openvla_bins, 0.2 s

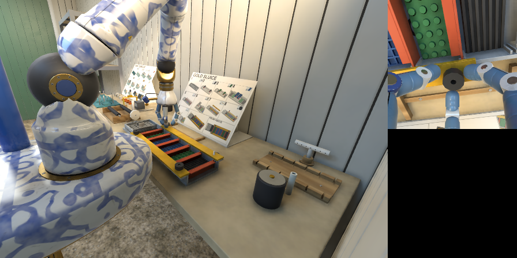R -120 -27 796, -4 92 39, 0 -39 92, 33, tips 0 -25 146, 21 12 146, -21 12 147. Base. Camera 348, 4 -92 -38

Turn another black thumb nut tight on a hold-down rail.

127 128 128 132 51 97 59 128 128 128 128 128 128 128 128 128 128 128 128
